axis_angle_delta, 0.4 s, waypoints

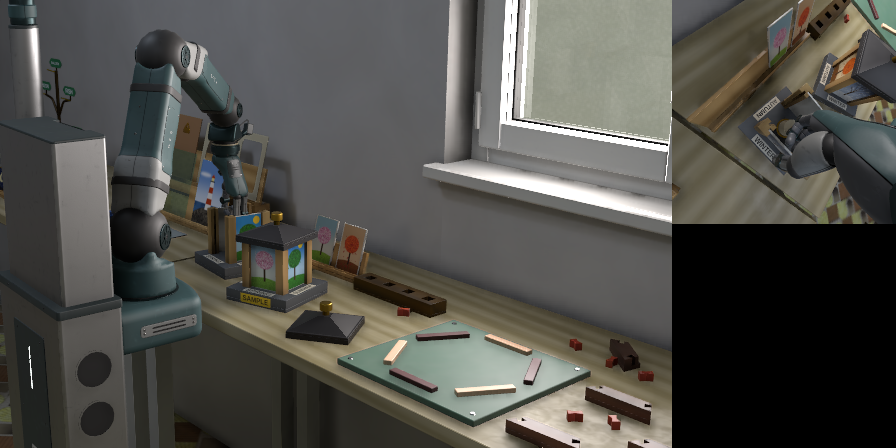R 440 316 125, -1 60 -80, 0 -80 -60, 6, tips 17 47 122, 23 67 97, 5 70 104. Base. Camera -761 -1630 710, 60 76 -26, 79 -62 1

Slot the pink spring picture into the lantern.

position: 2.6 -3.5 5.3; rotation: 0.00 0.00 1.00 19.0; gripper: 0.7; thumb: -0.1 -0.1 0.0; index: 0.0 0.0 0.0; middle: 0.0 0.0 0.0
base: 0.0 0.0 0.0
